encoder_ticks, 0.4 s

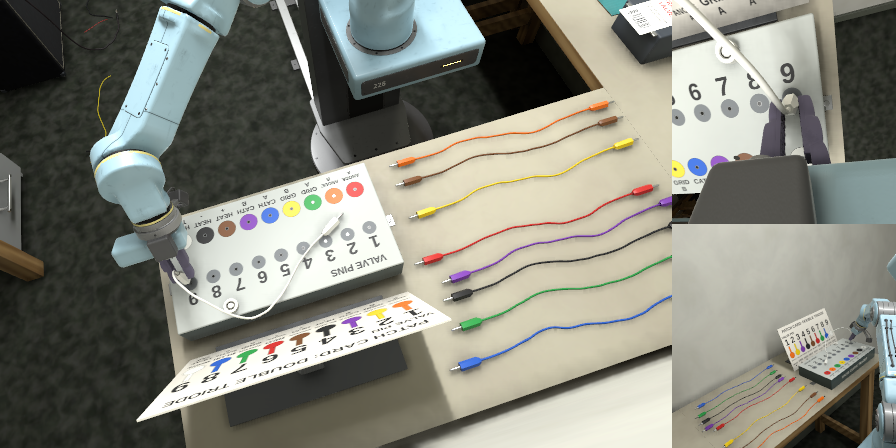R joints 56 54 8 62 10 55 -81, 559 -520 99, 51 1 -86, 0 -100 -1, 13. Torso joints 453. Camera 871 -313 780, -42 7 -91, 30 95 -7
2687,2664,2138,2757,2160,2678,1123,13,453

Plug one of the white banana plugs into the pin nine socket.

2685,2687,2139,2755,2164,2660,1123,0,453
